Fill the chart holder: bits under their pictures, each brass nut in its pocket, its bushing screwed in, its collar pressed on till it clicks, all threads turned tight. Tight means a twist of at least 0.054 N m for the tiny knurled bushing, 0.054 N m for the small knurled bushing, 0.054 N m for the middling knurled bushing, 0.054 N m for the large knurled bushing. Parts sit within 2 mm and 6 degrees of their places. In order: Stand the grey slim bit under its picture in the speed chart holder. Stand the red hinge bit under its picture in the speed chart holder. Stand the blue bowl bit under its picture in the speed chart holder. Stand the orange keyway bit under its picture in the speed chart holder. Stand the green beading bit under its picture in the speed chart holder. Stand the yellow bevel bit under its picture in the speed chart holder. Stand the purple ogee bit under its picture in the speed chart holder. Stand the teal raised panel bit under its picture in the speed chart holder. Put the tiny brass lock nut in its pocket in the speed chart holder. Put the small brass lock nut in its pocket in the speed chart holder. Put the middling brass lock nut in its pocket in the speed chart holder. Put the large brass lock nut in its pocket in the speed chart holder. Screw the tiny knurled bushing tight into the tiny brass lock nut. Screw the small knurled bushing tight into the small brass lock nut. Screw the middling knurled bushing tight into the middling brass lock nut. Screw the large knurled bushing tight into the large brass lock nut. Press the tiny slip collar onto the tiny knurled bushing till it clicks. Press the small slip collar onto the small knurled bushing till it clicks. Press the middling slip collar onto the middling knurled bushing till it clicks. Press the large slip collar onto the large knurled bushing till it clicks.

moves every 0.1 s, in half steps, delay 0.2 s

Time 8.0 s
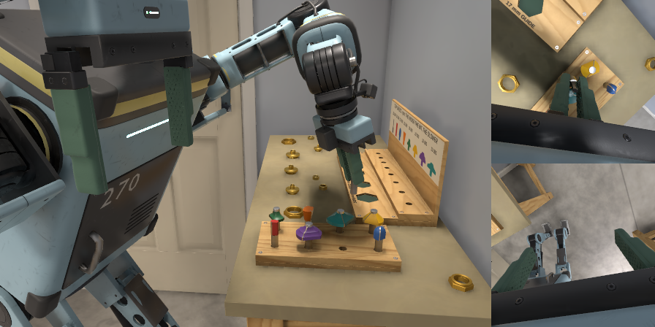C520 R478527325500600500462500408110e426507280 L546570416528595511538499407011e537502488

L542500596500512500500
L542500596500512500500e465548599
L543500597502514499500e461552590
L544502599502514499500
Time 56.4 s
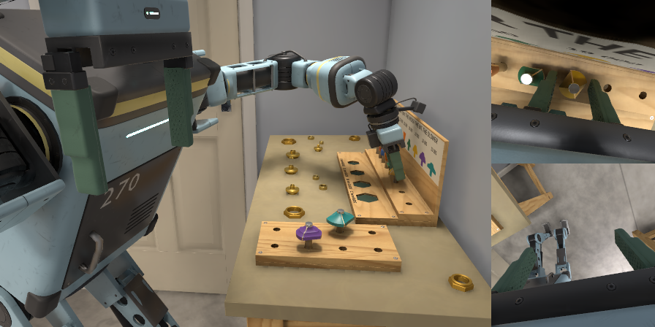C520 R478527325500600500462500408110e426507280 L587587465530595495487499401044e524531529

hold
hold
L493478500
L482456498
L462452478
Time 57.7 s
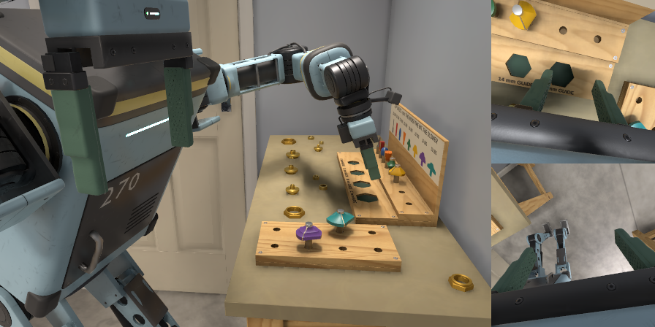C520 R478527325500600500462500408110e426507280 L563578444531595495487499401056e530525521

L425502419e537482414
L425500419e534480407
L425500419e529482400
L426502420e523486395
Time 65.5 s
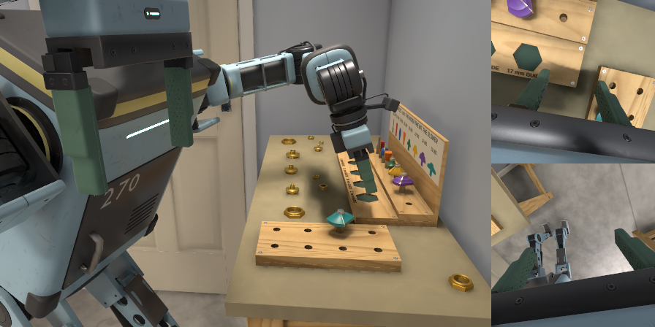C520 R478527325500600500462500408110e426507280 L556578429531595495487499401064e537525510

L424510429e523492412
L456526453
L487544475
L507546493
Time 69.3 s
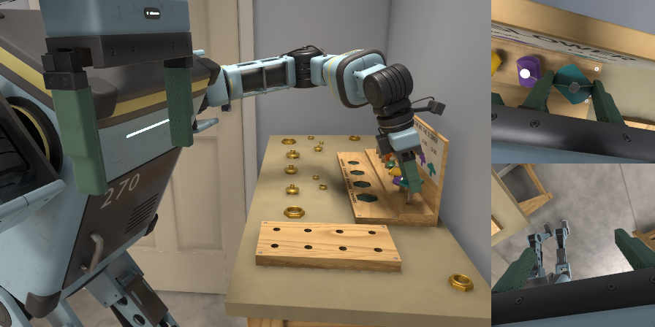C520 R478527325500600500462500408110e426507280 L582582435530595495487499401052e537527509

L500510500
L500510500
L500512500
L500512500
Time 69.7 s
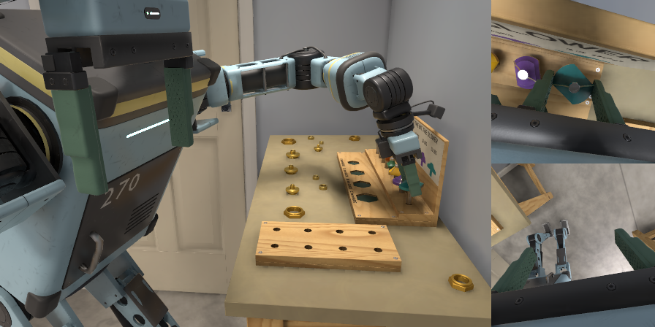C520 R478527325500600500462500408110e426507280 L583584435530595495487499401052e537528509

L499512498
L499510498
L499510498
L500508500
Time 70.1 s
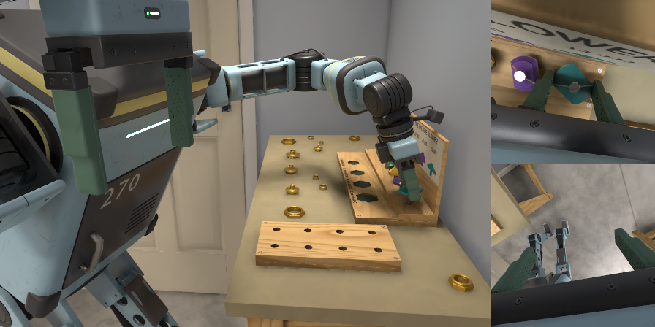C520 R478527325500600500462500408110e426507280 L583586435530595495487499401052e537529509

L500504500500500500510
L500500500500500500505
hold
hold
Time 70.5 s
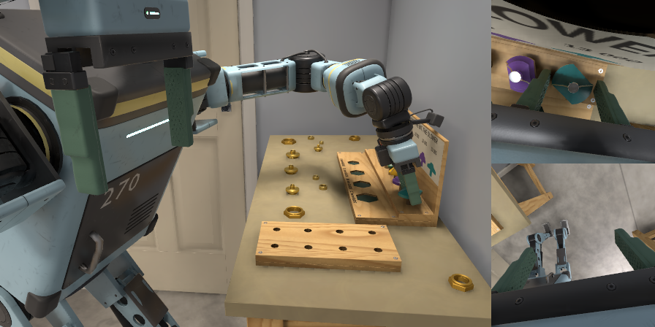C520 R478527325500600500462500408110e426507280 L583588435531595495487499401062e538530509

hold
hold
hold
hold
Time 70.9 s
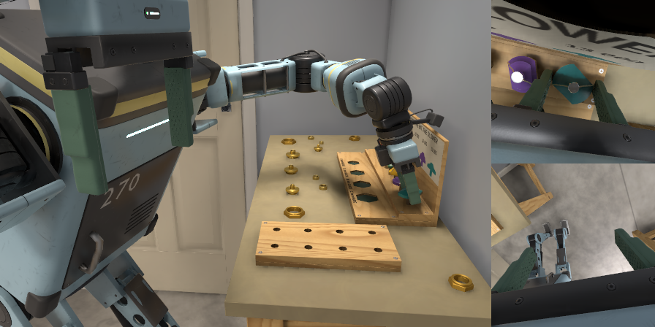C520 R478527325500600500462500408110e426507280 L583588435530595495487499401057e538530509

L500502500
hold
hold
L500496500
L494480502
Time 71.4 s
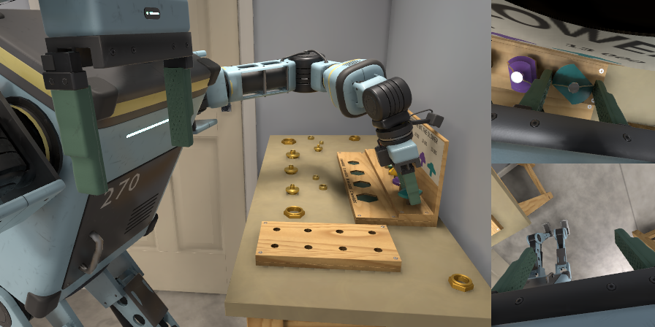C520 R478527325500600500462500408110e426507280 L583588435530595495487499401057e538530509

L487460499
L482442486500496503500
L481438467499490506500
L489460437500484510500e524470434
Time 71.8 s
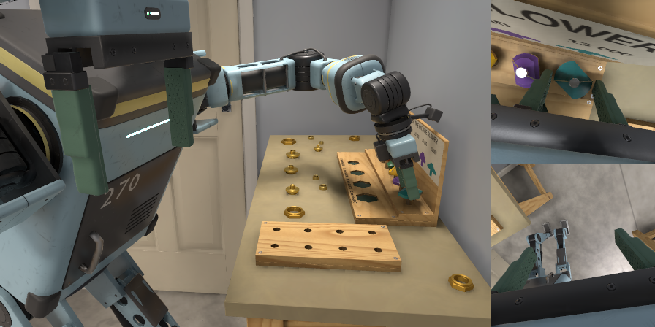C520 R478527325500600500462500408110e426507280 L582585436530595495487499401057e537529510

L498488411502478513487
L501506398502474516500
L503512397499474516500
L504512399498474514500
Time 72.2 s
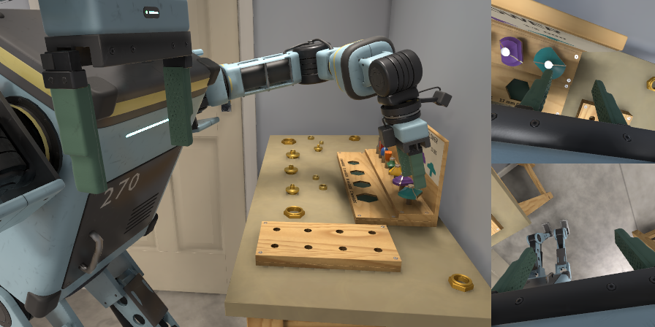C520 R478527325500600499462500408110e426507280 L579575423524597498499499400049e541523497

L502514400498474514500e506506385
L501520398496474515500e497510386
L502526400495476513500e490520389
L503532404495476513500e481526388
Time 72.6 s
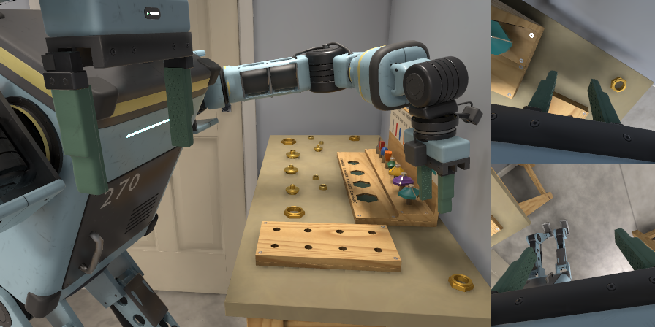C520 R478527325500600499462500408110e426507280 L579577404513599501516499401044e545525472

L501536413495478511500
L501536440497486507500
L502532469498492504500
L505520489
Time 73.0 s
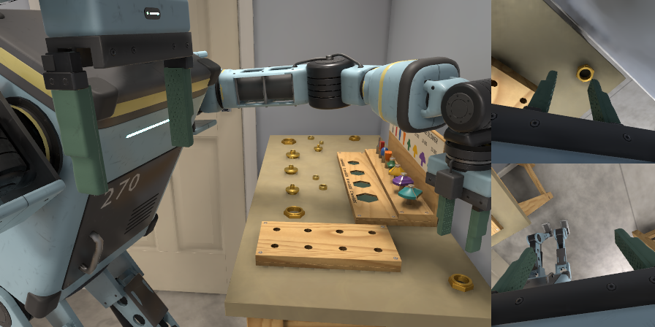C520 R478527325500600500462500408110e426507280 L579583383502600500534500406044e541530447

hold
hold
hold
L500520500499502498500
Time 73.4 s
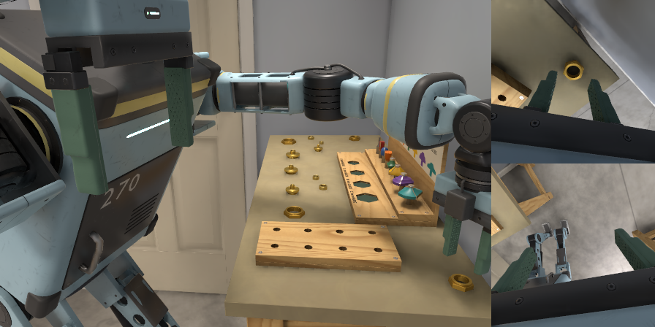C520 R478527325500600500462500408110e426507280 L580589376498600499539500408044e539533441

L500538500
L500544500500502500500
L500536500
L500522500
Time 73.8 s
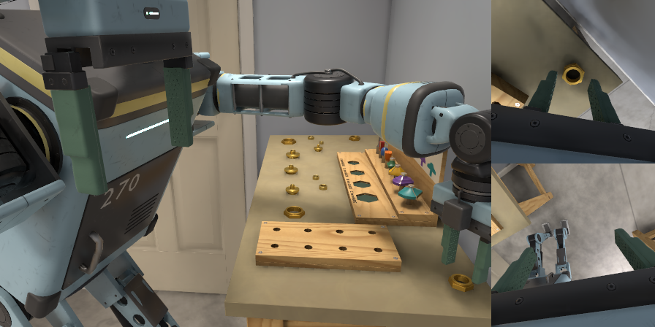C520 R478527325500600500462500408110e426507280 L580594376499600499538499408044e539535442

hold
hold
L500498500500500500460
L500498500500500500460
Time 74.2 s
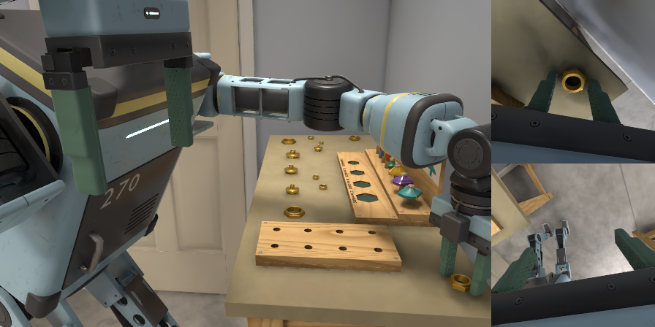C520 R478527325500600500462500408110e426507280 L580598376499600499538499407044e539538441

L500500500500500500460
hold
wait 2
L497484512
L493468527
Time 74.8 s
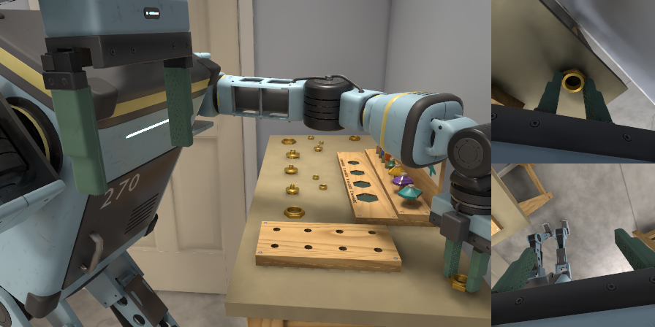C520 R478527325500600500462500408110e426507280 L580598376499600499538499407030e539538441

L484468556e527472579
L474478580
L468484597
L467484602
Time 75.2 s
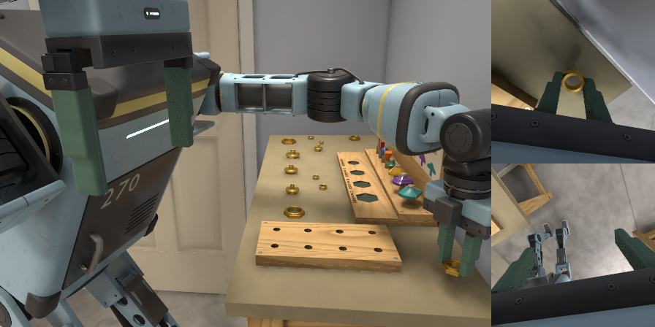C520 R478527325500600500462500408110e426507280 L578593382500600499538499407030e542535451

L466484603
L468484607e494486612
L474486607e486486608
L479488608e480492603
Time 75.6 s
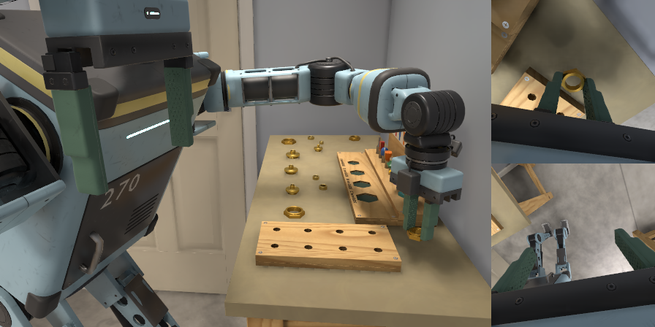C520 R478527325500600500462500408110e426507280 L571589404500600499538499407030e545532477

L482492609e473498600
L486492611e464498604
L489494611501498502500
L492496612
